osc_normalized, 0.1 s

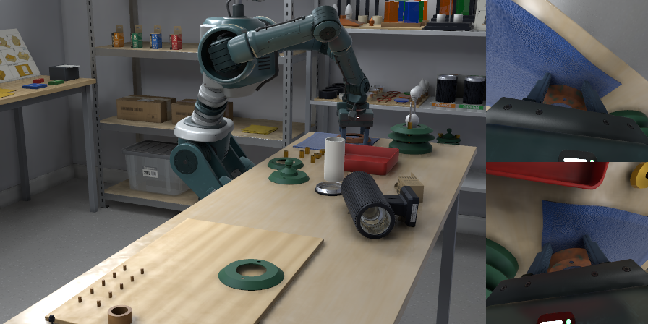R 425 34 767, -3 14 -99, -98 -17 0, 61. L 404 162 767, 2 -14 -99, 99 16 -1, 60. Base. Camera 604 -2175 1311, -24 93 -27, 97 25 -1

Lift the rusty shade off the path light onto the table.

[0.003, -0.010, 0.002, -0.014, 0.002, 0.002, -0.05, -0.004, 0.012, 0.001, 0.014, -0.002, -0.002, -0.08, 0.000, 0.000, 0.000]
